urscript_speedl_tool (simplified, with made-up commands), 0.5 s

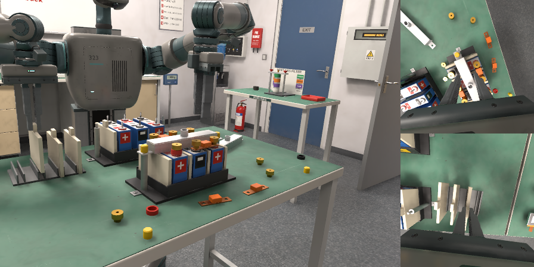R -452 233 859, 0 100 0, -80 0 -60, 9. L 13 175 884, -1 100 0, 43 0 -90, 41. Base. Camera 378, 1 26 97, 100 -5 0

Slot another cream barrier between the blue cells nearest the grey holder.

right: speedl(in_tool([-0.010, -0.062, -0.199, 0.01, 0.00, -0.02]), a=5)
right: rq_move(254)
left: speedl(in_tool([0.000, 0.000, 0.000, 0.00, 0.00, 0.00]), a=5)
left: rq_move(174)
set_base([0.000, 0.000, 0.000])
